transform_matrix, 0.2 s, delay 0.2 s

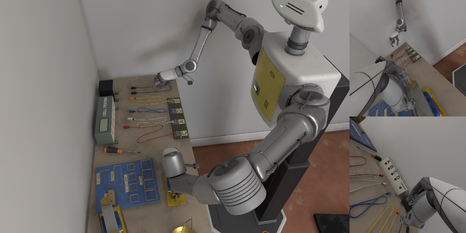R 522 -460 132, 48 -24 -84, 86 31 41, 22, tips 14 24 134, 17 77 135, 7 47 80, -11 43 71. L 507 114 151, 0 -5 -100, 0 100 -5, 40, tips 14 -23 134, 26 -79 135, 7 -79 135, -11 -44 71. Base. Camera 591 752 1109, -10 -70 -71, -99 14 0
right matrix: -0.162 0.861 0.483 0.522 0.921 0.307 -0.239 -0.460 -0.353 0.406 -0.843 0.132; gripper: 0.022; thumb: 0.014 0.024 0.134; index: 0.017 0.077 0.135; middle: 0.007 0.047 0.080; ring: -0.011 0.043 0.071
left matrix: -1.000 -0.005 0.001 0.507 -0.005 0.999 -0.052 0.114 -0.001 -0.052 -0.999 0.151; gripper: 0.040; thumb: 0.014 -0.023 0.134; index: 0.026 -0.079 0.135; middle: 0.007 -0.079 0.135; ring: -0.011 -0.044 0.071
base: 0.000 0.000 0.000

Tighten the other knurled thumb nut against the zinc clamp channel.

right matrix: -0.161 0.861 0.482 0.522 0.921 0.307 -0.240 -0.459 -0.355 0.405 -0.843 0.133
left matrix: -0.972 -0.235 0.006 0.505 -0.235 0.971 -0.053 0.195 0.007 -0.052 -0.999 0.149; thumb: 0.014 -0.022 0.134
